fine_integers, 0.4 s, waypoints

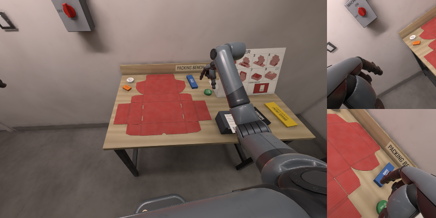R 662 -373 164, -16 -3 -99, 98 12 -16, 71, tips 17 -13 122, 29 105 124, 6 45 81, -13 40 77. L 437 419 388, 0 0 -100, -100 0 0, 71, tips 17 13 122, 29 -105 123, 6 -44 75, -13 -40 67. Base. Head -10 50. Camera 126 -13 618, 63 -11 -77, -17 -98 0
66238,-37276,16388,-20042,-22772,1882,7148,1690,-1283,12189,2895,10486,12356,560,4545,8072,-1289,4042,7745,43742,41949,38820,22201,-22210,2,7072,1686,1297,12184,2896,-10497,12350,560,-4353,7513,-1310,-4012,6654,0,0,0,-1747,8714

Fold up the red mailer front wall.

66254,-37268,15371,-20039,-22773,1883,6371,1688,-799,12384,2797,9399,12549,560,4345,7472,-1296,4000,6663,44459,41325,38005,22202,-22211,3,6395,1686,797,12384,2796,-9497,12550,560,-4331,7473,-1302,-4012,6628,1,0,6,-1732,8711
